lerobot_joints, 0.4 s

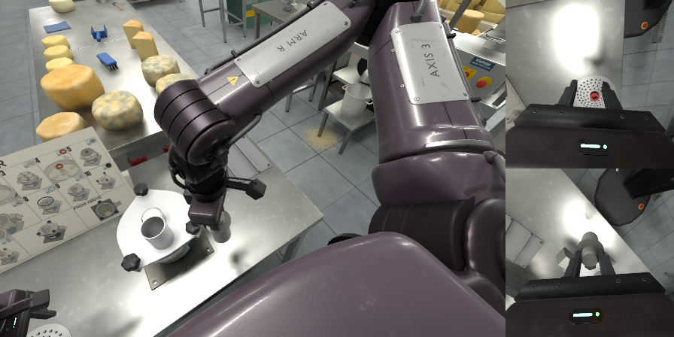R joints 119 32 -110 132 -71 16 138, 336 -91 262, 0 0 -100, -76 65 0, 31. L joints 109 72 -128 122 -69 -6 -146, 366 314 141, 0 0 -100, -98 21 0, 47. Torso joints 785. Base. Camera 118 -40 709, 51 -34 -79, -55 -84 0
{"right_j1.pos": 119.3, "right_j2.pos": 31.9, "right_j3.pos": -110.0, "right_j4.pos": 131.5, "right_j5.pos": -70.8, "right_j6.pos": 15.7, "right_j7.pos": 138.2, "right_grip.pos": 28, "left_j1.pos": 108.7, "left_j2.pos": 72.1, "left_j3.pos": -128.4, "left_j4.pos": 121.5, "left_j5.pos": -69.0, "left_j6.pos": -5.9, "left_j7.pos": -145.9, "left_grip.pos": 42, "t1.pos": 784.6, "forward.pos": 0.0, "left.pos": 0.0, "turn_left.pos": 0.0}

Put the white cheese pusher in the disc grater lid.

{"right_j1.pos": 132.5, "right_j2.pos": 21.4, "right_j3.pos": -107.6, "right_j4.pos": 119.1, "right_j5.pos": -69.1, "right_j6.pos": 33.6, "right_j7.pos": 138.1, "right_grip.pos": 0, "left_j1.pos": 108.6, "left_j2.pos": 72.0, "left_j3.pos": -128.5, "left_j4.pos": 121.4, "left_j5.pos": -68.9, "left_j6.pos": -5.9, "left_j7.pos": -146.0, "left_grip.pos": 42, "t1.pos": 785.4, "forward.pos": 0.2, "left.pos": 0.0, "turn_left.pos": 0.0}
